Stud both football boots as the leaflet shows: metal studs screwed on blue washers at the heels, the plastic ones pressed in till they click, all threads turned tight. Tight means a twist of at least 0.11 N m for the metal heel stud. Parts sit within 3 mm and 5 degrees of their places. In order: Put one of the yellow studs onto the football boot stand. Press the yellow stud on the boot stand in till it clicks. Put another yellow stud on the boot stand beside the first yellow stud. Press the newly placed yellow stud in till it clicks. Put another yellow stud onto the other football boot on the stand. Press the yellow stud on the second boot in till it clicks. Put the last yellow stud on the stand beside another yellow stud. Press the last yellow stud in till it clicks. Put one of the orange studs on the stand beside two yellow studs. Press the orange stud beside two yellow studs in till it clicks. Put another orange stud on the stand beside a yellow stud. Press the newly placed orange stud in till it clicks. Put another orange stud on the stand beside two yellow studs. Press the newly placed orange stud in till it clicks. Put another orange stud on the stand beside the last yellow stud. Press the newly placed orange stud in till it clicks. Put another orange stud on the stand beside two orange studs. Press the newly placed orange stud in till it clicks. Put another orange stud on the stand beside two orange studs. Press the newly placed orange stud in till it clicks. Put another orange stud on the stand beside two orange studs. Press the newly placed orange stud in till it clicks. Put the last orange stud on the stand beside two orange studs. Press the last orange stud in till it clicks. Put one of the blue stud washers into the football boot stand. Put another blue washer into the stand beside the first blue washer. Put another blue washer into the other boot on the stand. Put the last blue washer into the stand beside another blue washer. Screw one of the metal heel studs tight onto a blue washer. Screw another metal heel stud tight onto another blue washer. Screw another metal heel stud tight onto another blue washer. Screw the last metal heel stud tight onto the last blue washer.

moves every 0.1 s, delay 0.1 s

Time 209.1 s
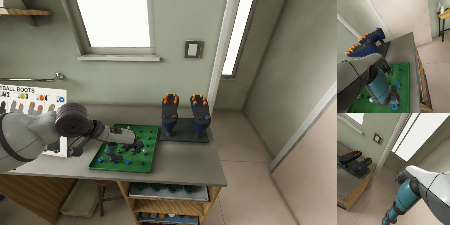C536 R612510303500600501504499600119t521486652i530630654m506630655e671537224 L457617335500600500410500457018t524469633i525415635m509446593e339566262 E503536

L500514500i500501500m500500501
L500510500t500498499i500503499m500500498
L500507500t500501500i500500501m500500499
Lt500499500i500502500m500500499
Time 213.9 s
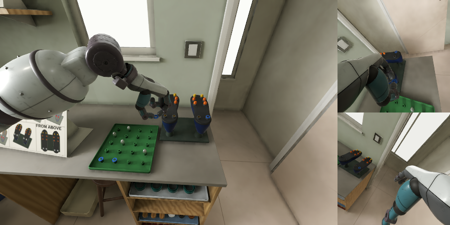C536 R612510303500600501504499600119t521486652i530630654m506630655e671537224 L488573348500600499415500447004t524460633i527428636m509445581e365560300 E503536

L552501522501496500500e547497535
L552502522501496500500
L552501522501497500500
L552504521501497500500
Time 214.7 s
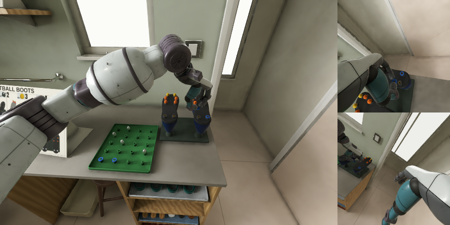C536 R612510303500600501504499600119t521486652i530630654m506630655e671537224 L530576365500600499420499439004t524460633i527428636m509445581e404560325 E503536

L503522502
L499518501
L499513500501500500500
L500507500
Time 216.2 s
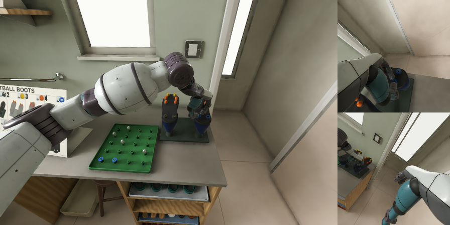C536 R612510303500600501504499600119t521486652i530630654m506630655e671537223 L533587367500600500421500438004t524460633i527428636m509445581e405566324 E503536

hold
hold
L500500500
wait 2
Lt500498499i500502499
Lt501500500i500501500
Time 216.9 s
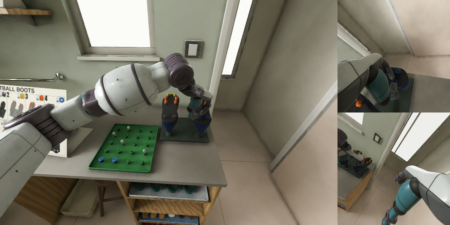C536 R612510303500600501504499600119t521486652i530630654m506630655e671537223 L533588367500600500421500438004t524460633i527428636m509445581e405566324 E503536

Lt500501500i500499500
hold
Lt500502500i500498500
Lt499503500i499494500m500501504
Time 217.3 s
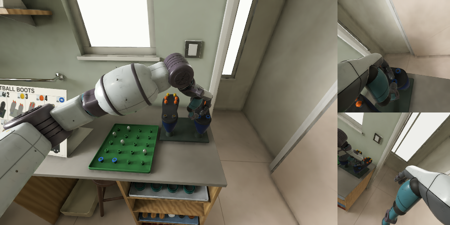C536 R612510303500600501504499600119t521486652i530630654m506630655e671537223 L533588367500600500421500438004t525461633i527428636m509445581e405566324 E503536

Lt500506500i499491500m500500507
Lt500508500i499490499m500500508
Lt500507501i499492500m500500507
Lt500503500i499495500
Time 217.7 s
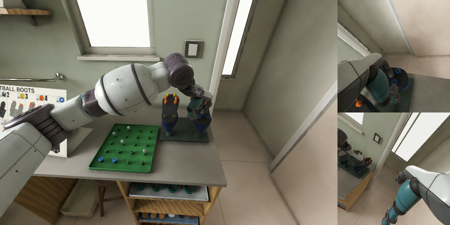C536 R612510303500600501504499600119t521486652i530630654m506630655e671537223 L533588367500600500421500439017t524468633i526417635m509446589e405566324 E503536

Lm500500503
hold
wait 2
L500499500
L500496500
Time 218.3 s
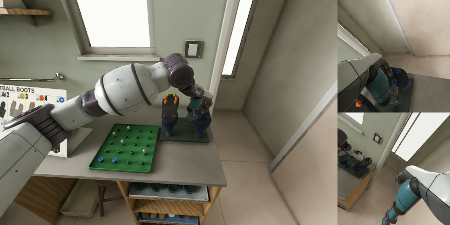C536 R612510303500600501504499600119t521486652i530630654m506630655e671537223 L533588367500600500421500439020t524470633i525414635m509446593e405566324 E503536

L500496500
hold
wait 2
L500493500
L500484500
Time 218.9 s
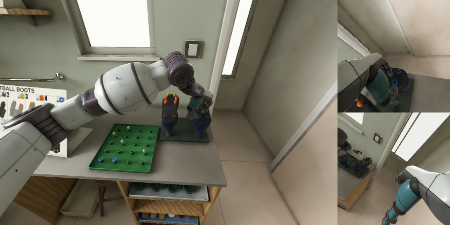C536 R612510303500600501504499600119t521486652i530630654m506630655e671537223 L533587367500600500421500438020t524470633i525414635m509446593e405565324 E503536

L496475498
L490472496e493483501
L475475492500501500500e478486494
L462481487500502500500e466491487
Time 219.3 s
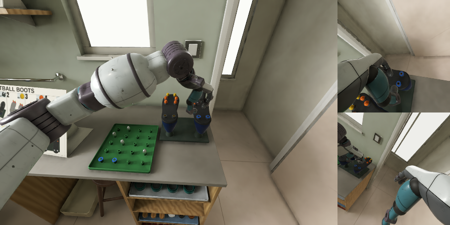C536 R612510303500600501504499600119t521486652i530630654m506630655e671537224 L531578366500600500421500438020t524470633i525414635m509446593e404561325 E503536

L451489484500503500500e456498480
L448496482499503500500e453501476
L447499482499503500500e452502472
L447499482499503500500e452501469
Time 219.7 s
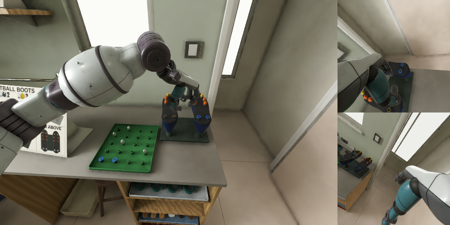C536 R612510303500600501504499600119t521486652i530630654m506630655e671537223 L516573361500600501419501441020t524470633i525414635m509446593e388559317 E503536

L447499481499504500500e453500466
L447501481499504501500e454499464
L447504482499504501500
L448510482498504501500
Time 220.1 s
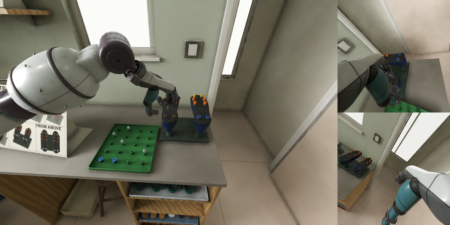C536 R612510303500600501504499600119t521486652i530630654m506630655e671537223 L491572353501600502416501445020t524470633i525414635m509446593e368559303 E503536

L451518484498504500500
L454528485499504500500
L458535486499504500500
L460538486499503501500e469499454
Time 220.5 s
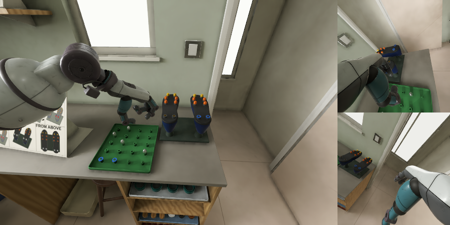C536 R612510303500600501504499600119t521486652i530630654m506630655e671537223 L471579346501600501413501450020t524470633i525414635m509446593e351561285 E503536

L461539486499503501500
L462538487500503500500
L464538487500503500500
L466537488499502500500
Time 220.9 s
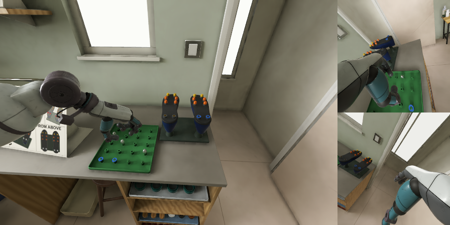C536 R612510303500600501504499600119t521486652i530630654m506630655e671537223 L455595340500600501411500454020t524470633i525414635m509446593e340560265 E503536

L473533491499502500500
L481528494
L490522497
L496518499
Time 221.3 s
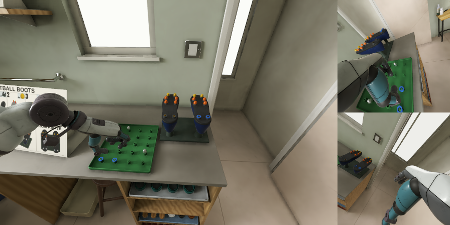C536 R612510303500600501504499600119t521486652i530630654m506630655e671537223 L444609336501600500410501457020t524470633i525414635m509446593e334558253 E503536

L500513500
L501509500
hold
hold
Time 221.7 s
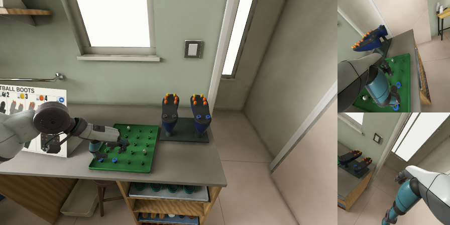C536 R612510303500600501504499600119t521486652i530630654m506630655e671537224 L443614336501600500410500457020t524470633i525414635m509446593e334559251 E503536

hold
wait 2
L499507500t500499500
L499514500t500497499i500503499m500500499
L499516500t500499500i500502500m500500501
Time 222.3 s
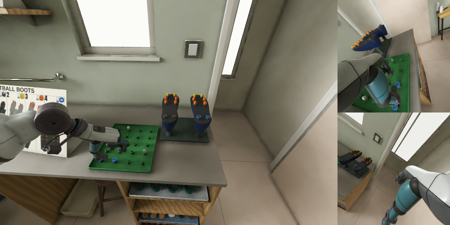C536 R612510303500600501504499600119t521486652i530630654m506630655e671537224 L443616336500600500410500457020t524470633i525414635m509446593e334559251 E503536

L500513500i500501500m499500500
L500510500t500498499i500502499m500500498
L500507500t500501500i500501500m500499500
Lt500499500i500502500m500500499
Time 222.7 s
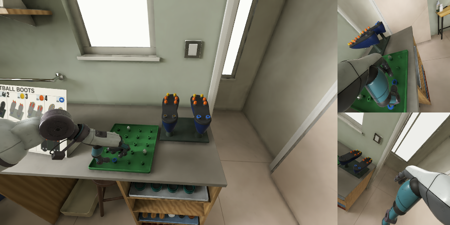C536 R612510303500600501504499600119t521486652i530630654m506630655e671537223 L442621335500600500410500457018t524469633i525416635m508446593e334561251 E503536

Li500499501m500500501
hold
L500500500i500499500m500500501
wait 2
Lt500497500i500504500
Lt500495500i501505500
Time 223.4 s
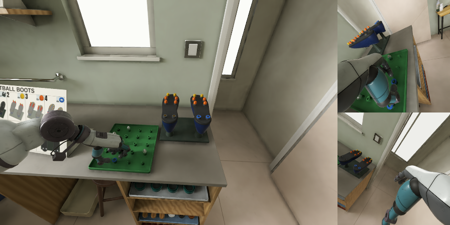C536 R612510303500600501504499600119t521486652i530630654m506630655e671537224 L442622336500600500410500457016t524467633i526416635m508446593e334561251 E503536

Li501505500
Li501505500
Li500505500
Lt500499500i500505500
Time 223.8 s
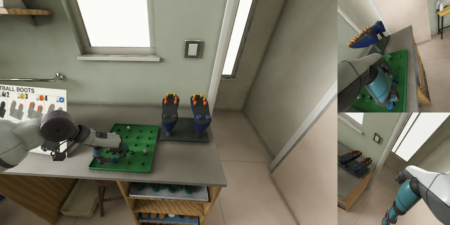C536 R612510303500600501504499600119t521486652i530630654m506630655e671537224 L442622336500600500410500457008t524462633i527422635m508446593e334561251 E503536

Lt499498500i500505500
Lt500497500i501505500
Lt500496500i501505500
Lt500500499i500501500
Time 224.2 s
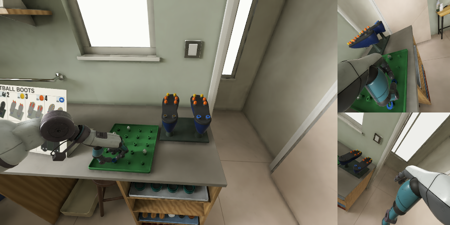C536 R612510303500600501504499600119t521486652i530630654m506630655e671537224 L442622336500600500410500457004t524461633i527428636m508446593e334561251 E503536

Lt500498498i500502498m500500498
Lt500497498i500503497m500501496
Lt501496499i501504498
Lm500500496
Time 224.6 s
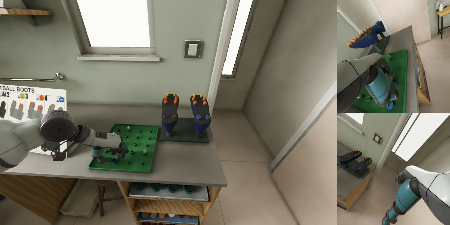C536 R612510303500600501504499600119t521486652i530630654m506630655e671537224 L442622336500600500410500457004t524461633i527428636m508446592e334561251 E503536

Lm500500496
Lm500500496
Lm500500496
hold
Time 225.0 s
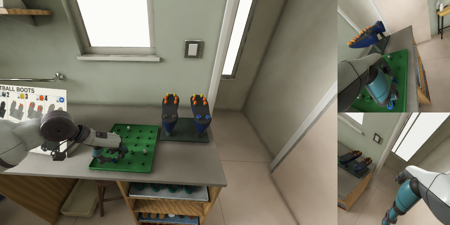C536 R612510303500600501504499600119t521486652i530630654m506630655e671537224 L442622336500600500410500457003t524460633i527428636m508446586e334561251 E503536

Lm500499497
hold
hold
hold
L500498500
